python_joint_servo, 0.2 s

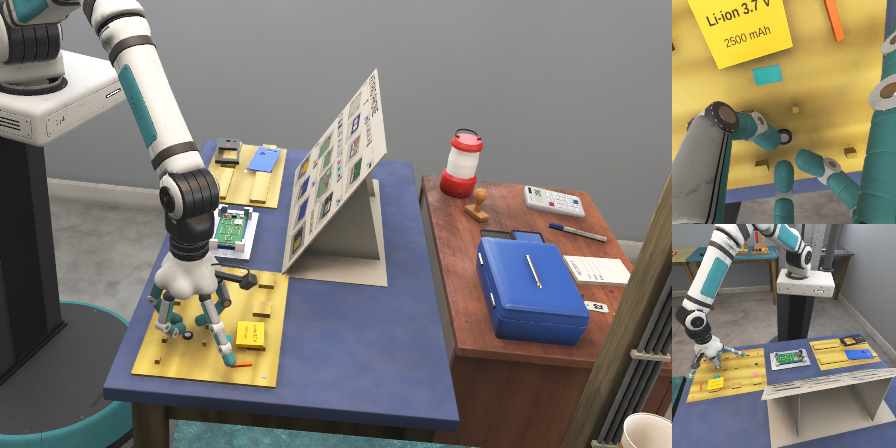R joints 31 51 82 0 47 107, 593 -317 24, 0 1 -100, -75 -66 0, 21, tips 0 -18 133, 113 -37 129, 11 15 132, -11 15 133, -112 -36 130. Torso joints 675. Base. Camera 1024 -1135 786, -21 84 -51, 94 31 12
arm.servo_j([0.538, 0.897, 1.435, 0.007, 0.813, 1.872])
arm.gripper.move(0.021)
arm.move_thumb(0.000, -0.018, 0.133)
arm.move_index(0.113, -0.037, 0.129)
arm.move_middle(0.011, 0.015, 0.132)
arm.move_ring(-0.011, 0.015, 0.133)
arm.move_little(-0.112, -0.036, 0.130)
torso.move(0.675)
base.move(0.000, 0.000, 0.000)

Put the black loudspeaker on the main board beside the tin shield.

arm.servo_j([0.537, 0.919, 1.430, 0.007, 0.796, 1.873])
arm.gripper.move(0.022)
arm.move_ring(-0.011, 0.016, 0.132)
arm.move_little(-0.114, -0.037, 0.129)
